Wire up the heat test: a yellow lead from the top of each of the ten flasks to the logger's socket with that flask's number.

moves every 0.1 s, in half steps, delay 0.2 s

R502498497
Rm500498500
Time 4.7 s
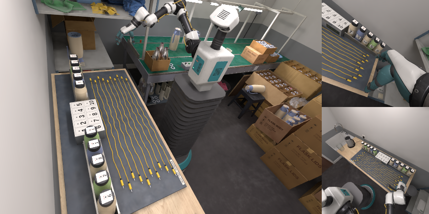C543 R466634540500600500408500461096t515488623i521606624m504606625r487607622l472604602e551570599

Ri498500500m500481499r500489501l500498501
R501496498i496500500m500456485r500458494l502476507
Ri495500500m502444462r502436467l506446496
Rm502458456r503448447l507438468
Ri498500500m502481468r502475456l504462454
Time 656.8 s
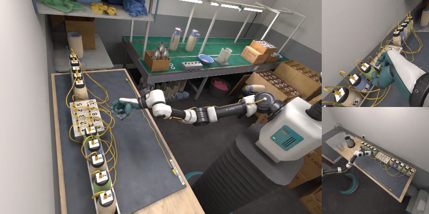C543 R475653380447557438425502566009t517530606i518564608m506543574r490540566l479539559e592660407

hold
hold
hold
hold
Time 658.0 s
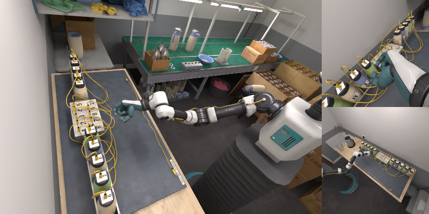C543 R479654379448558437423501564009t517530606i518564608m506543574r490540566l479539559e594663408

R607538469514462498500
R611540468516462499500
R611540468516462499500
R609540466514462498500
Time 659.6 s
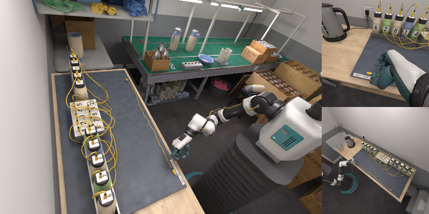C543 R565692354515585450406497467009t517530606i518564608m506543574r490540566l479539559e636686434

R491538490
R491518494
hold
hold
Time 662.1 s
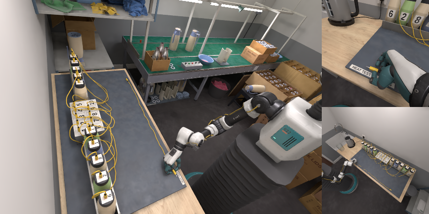C543 R562716347524587457414499449008t518531605i518564607m506543574r490540566l479539559e639692420

Rt500505500i501495499m500500497r500500497l500500498
Rt499508498i501491497
Rt499508498m500500497r500500497l500500497
Rt498504500i500496500m500500497r500500497
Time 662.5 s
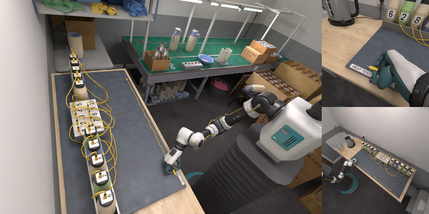C543 R562717347523587457414498449007t519531604i518564606m506543574r490540566l479539559e639692420

Rt499501502i500499502m500500497l501501498
Rt499499502i500500502m500500497r500500497l501501498
Rt498498502i499501502m500500497r500500497l500501498
Rt498499502i499500502r500501498l500500498
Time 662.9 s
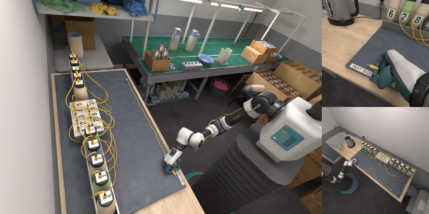C543 R562717347523588457414498449000t519536603i519559604m507543570r490540562l479539556e639692420

Rt499504500i500496500m500501498l500500498
Rt499508498i501492498m500501498r500501499l500501498
Rm500501498r500501498
Rt500510497i502490497m500501498
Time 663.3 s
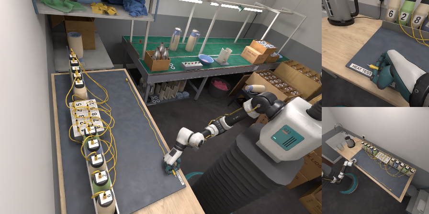C543 R562717347523587457414498450000t519537603i519559604m507544566r490540559l479540553e639692420

Rr499501498l500500499
hold
hold
R506516499m500500499r500501499
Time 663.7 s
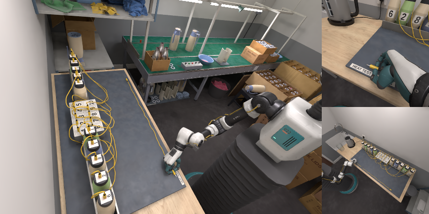C543 R562717347523587457414498450000t520538603i519559605m507545564r490542557l478541552e639692420

R506508499
R504498499
R504490499
R502478498
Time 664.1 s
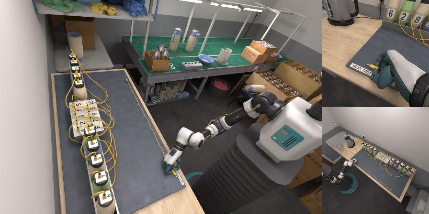C543 R562717347523587457414498450000t520538603i520559605m507545563r490542556l478541551e639692420

R501458496t501508496i501490496r500501499l500501499
R499440496503498505500t500504498i500494498
R496428497509492518500i499495498
R488424498517484531500
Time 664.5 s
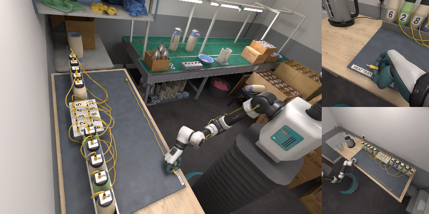C543 R562714347525587458414500450000t518538605i520559607m507545563r490543556l478541551e638691421

R470432495522480538500
R452444494524478540500
R440456494525476543500
R436464495525478545500
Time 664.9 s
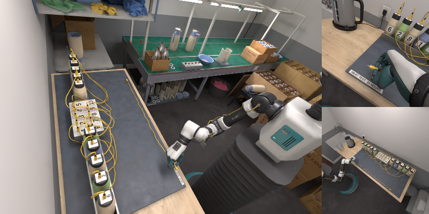C543 R559699347511594469420490441000t518537605i518558607m507545563r490543555l478542550e633691416

R434468497525478545500t501506497i501494497
R434470497525478545500t501508496i501493496
R432472497523478544500t501509495i502491495
R434474495523478544500t501510494i502490494
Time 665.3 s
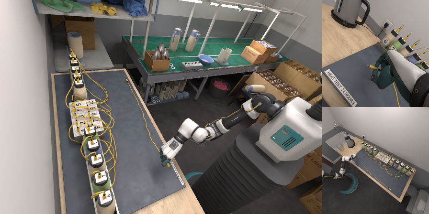C543 R544691347484598486436479426000t518537605i518558607m507545563r490543555l478542550e626689406

R434474497525478545500t501512494i502489494
R434474497525478545500i502489493
R432472497525478545500t502513493i503488493
R434472497523478544500
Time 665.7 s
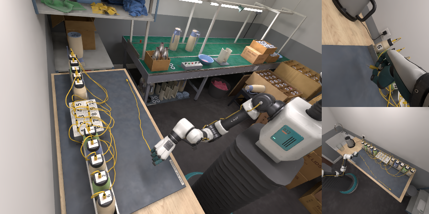C543 R529686347456590497456476414000t518537605i518558607m507545563r490543555l478542550e620686401

R436474497523478544500
R436476497525478545500
R436474497525478545500
R438476498523478542500
